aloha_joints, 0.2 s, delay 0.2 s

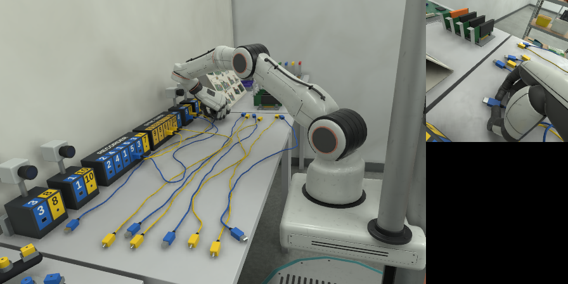R joints 31 54 51 -69 107 116, 593 -503 0, 17 -35 -92, -97 -22 -10, 1, tips 25 50 154, 26 82 157, 9 61 95, -14 58 84, -30 57 76. Torso joints 344. Base. Camera 86 826 429, 35 -87 -36, -94 -34 -8
[0.536, 0.934, 0.892, -1.212, 1.868, 2.031, 0.01, 0.025, 0.050, 0.154, 0.026, 0.082, 0.157, 0.009, 0.061, 0.095, -0.014, 0.058, 0.084, -0.030, 0.057, 0.076, 0.344, 0.000, 0.000, 0.000]

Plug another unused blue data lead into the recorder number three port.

[0.525, 0.881, 0.912, -1.228, 1.893, 1.983, 0.00, 0.025, 0.055, 0.152, 0.027, 0.076, 0.154, 0.009, 0.063, 0.090, -0.014, 0.060, 0.080, -0.030, 0.059, 0.073, 0.344, 0.000, 0.000, 0.000]
